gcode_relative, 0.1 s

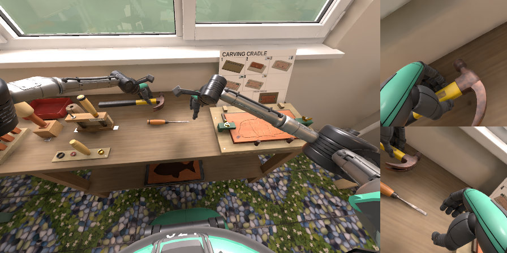R 539 -73 103, 0 12 -99, 100 0 0, 46, tips 15 17 124, 21 77 125, 4 78 125, -12 78 122, -28 80 110. L 701 145 47, -1 -20 -98, -100 0 1, 21, tips 17 -28 124, 20 -65 126, 4 -64 125, -12 -63 122, -27 -63 109. Base. Head -6 44. Camera 142 -9 511, 61 -8 -79, -10 -99 1

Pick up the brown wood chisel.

T1 G91 G1 X0.0 Y0.0 Z0.0 A0.0 B0.0 C0.0 S45.8
T2 G91 G1 X-6.0 Y3.2 Z21.4 A0.0 B0.0 C0.0 S6.6
